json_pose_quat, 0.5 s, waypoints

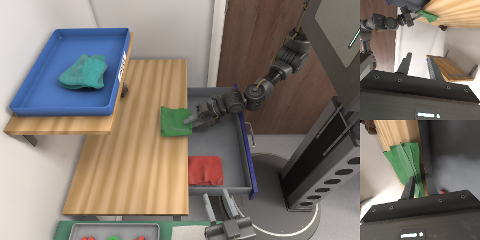R 473 -84 759, 82 9 -57, -56 -6 -82, 27. L 402 291 937, 26 -96 -9, 97 26 0, 42. Base. Camera 477 516 1557, 3 -61 -79, -100 -2 -2
{"right": {"position": [0.473, -0.084, 0.759], "rotation": [0.346, -0.658, 0.592, -0.312], "gripper": 0.027}, "left": {"position": [0.402, 0.291, 0.937], "rotation": [0.535, 0.449, 0.585, -0.411], "gripper": 0.042}, "base": [0.000, 0.000, 0.000]}

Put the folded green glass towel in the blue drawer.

{"right": {"position": [0.468, -0.083, 0.762], "rotation": [0.342, -0.660, 0.593, -0.310], "gripper": 0.017}}
